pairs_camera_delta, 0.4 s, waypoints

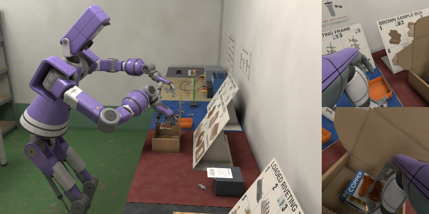R 27 105 1722, -5 93 36, 99 8 -7, 33, tips 15 14 111, 16 79 109, 6 45 63, -10 43 56. L 38 -66 1950, 9 99 -11, -97 11 22, 43, tips 15 -7 120, 15 -86 121, 6 -43 74, -10 -40 66. Base. Camera 1586, 0 -94 -33

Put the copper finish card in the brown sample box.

R: position x=+4 y=+21 z=+7 rotation rx=+0.0 ry=+0.0 rz=+0.0 grip=-15 thumb thumb_x=+1 thumb_y=+13 thumb_z=-3 index index_x=+2 index_y=-12 index_z=-3 middle middle_x=+0 middle_y=+0 middle_z=+0 ring ring_x=+0 ring_y=+0 ring_z=+0 | L: position x=+0 y=+0 z=+0 grip=+1 thumb thumb_x=+0 thumb_y=+0 thumb_z=+0 middle middle_x=+0 middle_y=-1 middle_z=-1 ring ring_x=+0 ring_y=+0 ring_z=+0 | base forward=+0 left=+0 turn_left=+0.0
